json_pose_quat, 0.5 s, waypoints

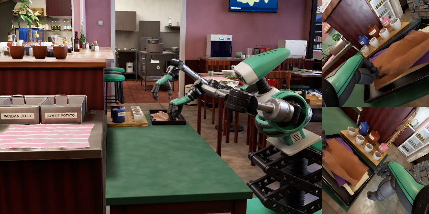R 663 -275 95, -5 7 -100, 97 24 -3, 62, tips 15 8 125, 21 85 125, 4 85 125, -12 86 121, -27 87 109. L 643 -30 23, 19 1 -98, -98 -1 -19, 0, tips 11 -45 123, 20 -54 127, 2 -48 124, -13 -49 122, -28 -51 109. Base. Camera 963 1824 432, -13 -97 -18, -99 13 2
{"right": {"position": [0.663, -0.275, 0.095], "rotation": [0.040, -0.615, -0.787, -0.011], "gripper": 0.062, "thumb": [0.015, 0.008, 0.125], "index": [0.021, 0.085, 0.125], "middle": [0.004, 0.085, 0.125], "ring": [-0.012, 0.086, 0.121], "little": [-0.027, 0.087, 0.109]}, "left": {"position": [0.643, -0.030, 0.023], "rotation": [0.073, -0.707, 0.701, -0.064], "gripper": 0.000, "thumb": [0.011, -0.045, 0.123], "index": [0.020, -0.054, 0.127], "middle": [0.002, -0.048, 0.124], "ring": [-0.013, -0.049, 0.122], "little": [-0.028, -0.051, 0.109]}, "base": [0.000, 0.000, 0.000]}

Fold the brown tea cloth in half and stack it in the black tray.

{"right": {"rotation": [0.040, -0.612, -0.790, -0.004], "thumb": [0.015, 0.008, 0.124], "middle": [0.004, 0.084, 0.125], "little": [-0.028, 0.087, 0.109]}, "left": {"position": [0.650, -0.030, 0.020], "rotation": [0.053, -0.716, 0.695, -0.039], "gripper": 0.034, "thumb": [0.017, -0.020, 0.124], "index": [0.022, -0.070, 0.125], "middle": [0.005, -0.071, 0.125], "ring": [-0.013, -0.066, 0.122], "little": [-0.027, -0.068, 0.109]}}
